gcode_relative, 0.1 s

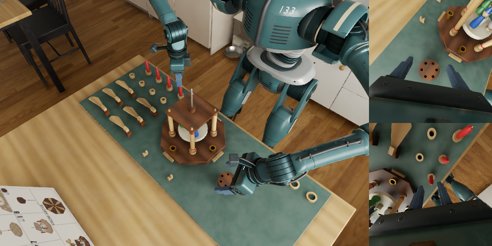R 377 -168 109, 0 0 -100, -70 -71 0, 34. L 541 211 69, 21 -59 -78, -94 -35 1, 85. Base. Camera 864 421 833, -39 -46 -79, -72 69 -5

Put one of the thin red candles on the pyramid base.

T1 G91 G1 X-0.4 Y0.0 Z-0.6 A0.1 B0.3 C-0.2 S33.7
